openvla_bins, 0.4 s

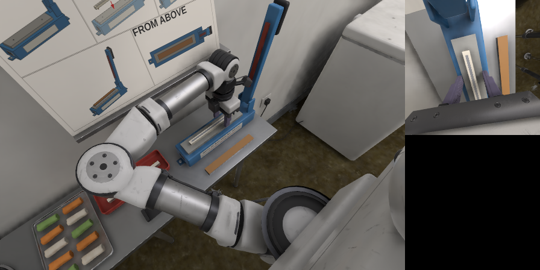R 67 -57 697, 6 54 84, 63 63 -45, 44. Base. Camera 646, -6 -54 -84

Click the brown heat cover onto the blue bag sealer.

134 125 107 128 128 128 102 128 128 128
